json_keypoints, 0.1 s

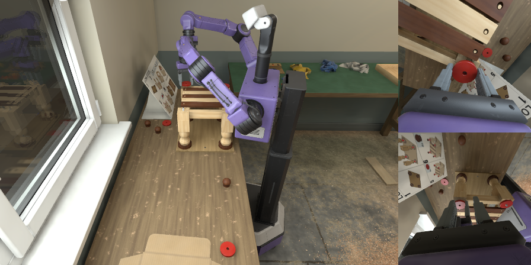R 475 -202 354, -10 31 -95, -88 -48 -6, 40. L 458 -82 258, 0 1 -100, 86 50 0, 54. Base. Camera 14 1183 897, 22 -77 -60, -96 -28 0
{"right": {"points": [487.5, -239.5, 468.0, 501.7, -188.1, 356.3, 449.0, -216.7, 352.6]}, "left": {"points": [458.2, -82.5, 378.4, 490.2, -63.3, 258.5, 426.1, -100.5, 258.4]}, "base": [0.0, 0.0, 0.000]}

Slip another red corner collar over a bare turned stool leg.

{"right": {"points": [487.5, -239.3, 467.9, 501.6, -188.0, 356.2, 448.9, -216.5, 352.6]}, "left": {"points": [458.6, -82.2, 372.3, 484.6, -66.6, 252.3, 432.6, -96.8, 252.2]}, "base": [0.0, 0.0, 0.001]}
